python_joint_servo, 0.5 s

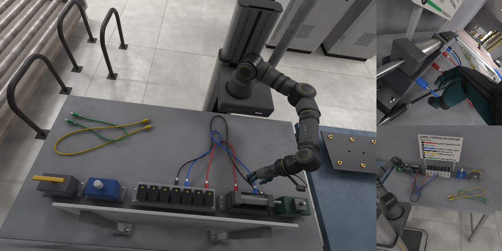R joints -58 85 -91 76 52 75 79, 570 34 64, 13 0 -99, 0 -100 0, 29, tips 12 19 104, 20 60 105, 5 60 105. Torso joints 538. Base. Camera 806 -312 825, -52 6 -85, -7 99 11
arm.servo_j([-1.010, 1.484, -1.592, 1.318, 0.900, 1.318, 1.372])
arm.gripper.move(0.029)
arm.move_thumb(0.012, 0.019, 0.104)
arm.move_index(0.020, 0.060, 0.105)
arm.move_middle(0.005, 0.060, 0.105)
torso.move(0.538)
base.move(0.000, 0.000, 0.000)

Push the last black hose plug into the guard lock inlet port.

arm.servo_j([-1.026, 1.470, -1.601, 1.341, 0.890, 1.321, 1.356])
arm.gripper.move(0.043)
arm.move_thumb(0.012, 0.010, 0.104)
arm.move_index(0.020, 0.069, 0.105)
arm.move_middle(0.005, 0.069, 0.105)
